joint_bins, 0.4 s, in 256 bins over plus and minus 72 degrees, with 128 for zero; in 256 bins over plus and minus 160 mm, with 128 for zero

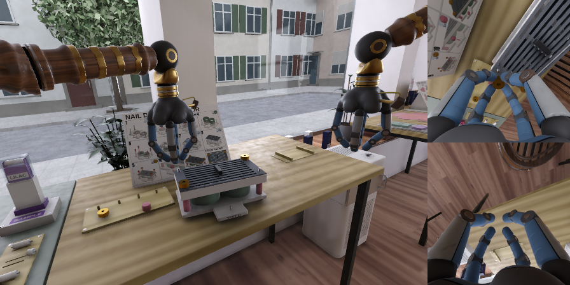R joints 102 94 -128 138 62 -62 23, 314 -477 147, 0 0 -100, 94 33 0, 30, tips 0 -25 178, 25 0 179, 0 25 178, -25 0 179. L joints 34 62 -94 108 62 -96 141, 577 36 152, -1 0 -100, -39 -92 0, 23, tips 0 19 178, 20 0 178, 0 -23 178, -22 0 179. Torso joints 477. Base. Camera 8 219 378, 83 -47 -31, -51 -86 -6

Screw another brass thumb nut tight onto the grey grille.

128 128 128 128 128 128 128 40 128 128 128 128 128 128 128 128 128 128 128 128 126 128 129 127 128 127 132 11 128 128 128 128 128 128 127 128 128 128 128 128 128 128 128 128
